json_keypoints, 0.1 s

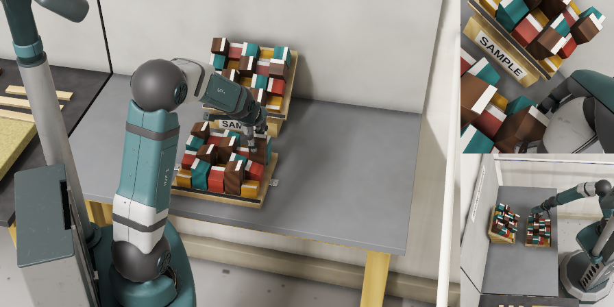R 407 384 116, 7 -6 -100, 59 81 -1, 22, tips 15 21 124, 15 71 125, 7 45 63. Base. Camera 52 -913 1270, 16 73 -66, 97 -25 -4
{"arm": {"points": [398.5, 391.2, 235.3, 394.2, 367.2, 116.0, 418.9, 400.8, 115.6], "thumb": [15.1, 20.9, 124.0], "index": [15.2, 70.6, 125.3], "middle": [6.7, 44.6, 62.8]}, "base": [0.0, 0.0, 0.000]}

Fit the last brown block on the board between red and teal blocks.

{"arm": {"points": [398.4, 391.3, 225.0, 398.7, 373.6, 105.6, 414.3, 394.8, 105.4], "thumb": [15.7, 36.8, 120.3], "index": [17.1, 55.0, 121.3], "middle": [6.7, 44.6, 62.7]}}
